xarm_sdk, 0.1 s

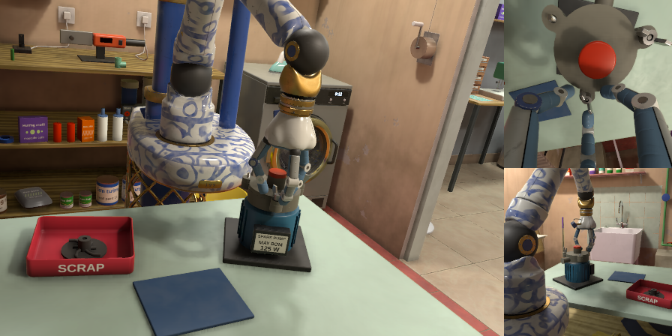R 544 78 151, 1 -1 -100, 60 80 -1, 40, tips 0 -29 147, 24 14 147, -24 14 147. Base. Camera 1257 -263 486, -87 34 -35, 31 94 14
arm.set_servo_cartesian([544.1, 77.7, 151.2, -179.6, 0.7, 143.4])
arm.set_gripper_position(239)
arm.move_thumb(0.0, -28.6, 147.1)
arm.move_index(24.2, 13.9, 146.5)
arm.move_middle(-23.7, 13.7, 146.7)
base.move(0.0, 0.0, 0.0)

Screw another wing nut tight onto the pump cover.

arm.set_servo_cartesian([543.9, 77.1, 151.1, -179.5, 0.7, 141.6])
arm.set_gripper_position(221)
arm.move_thumb(0.0, -25.0, 147.1)
arm.move_index(21.8, 12.5, 146.5)
arm.move_middle(-21.3, 12.2, 146.7)
base.move(0.0, -0.1, 0.0)
